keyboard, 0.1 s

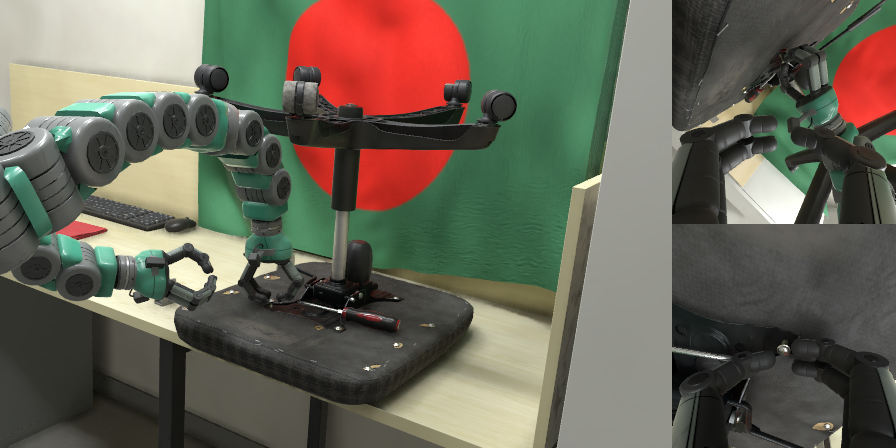R -90 513 1366, 12 99 8, -97 9 24, 15, tips 0 -17 129, 12 15 130, -12 15 131. L -193 434 1261, 89 13 44, -27 -63 73, 12, tips 0 15 129, 12 -14 130, -12 -14 130. Camera 591, 2 25 97, 100 -7 0

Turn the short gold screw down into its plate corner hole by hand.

R> a1 k1 q13 l1 x4 thumb 0 4 0 index 0 -3 0 middle 0 -3 0
